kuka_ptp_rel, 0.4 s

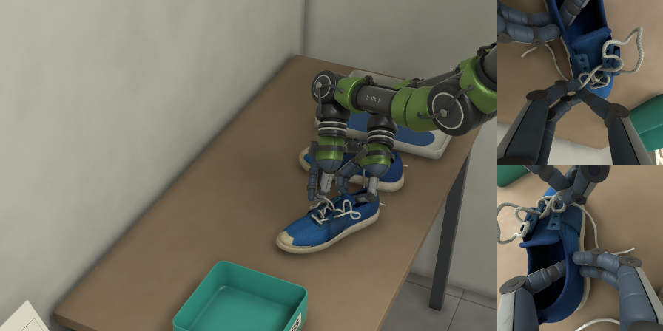R joints -13 13 48 58 -78 11, 497 36 47, 35 56 -75, 82 -57 -4, 1, tips 0 -16 128, 12 0 126, -12 6 129. L joints -24 23 52 -31 -107 -30, 535 106 98, 13 14 -98, -55 84 4, 0, tips 0 2 144, 12 -8 146, -12 -2 147. Torso joints 822. Base. Camera 23 1438 1213, 37 -72 -59, -89 -45 -1

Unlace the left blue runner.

R: PTP_REL {A1 0.01, A2 0.04, A3 -0.07, A4 0.01, A5 0.00, A6 -0.03}
R: GRIP(0.0)
L: PTP_REL {A1 0.43, A2 -3.71, A3 6.79, A4 -2.05, A5 4.99, A6 -14.17}
L: GRIP(0.5)
L: SET_thumb({thumb_x 0.0, thumb_y -3.7, thumb_z -2.5})
L: SET_index({index_x 0.0, index_y 2.7, index_z -1.2})
L: SET_middle({middle_x 0.0, middle_y 2.5, middle_z -2.3})
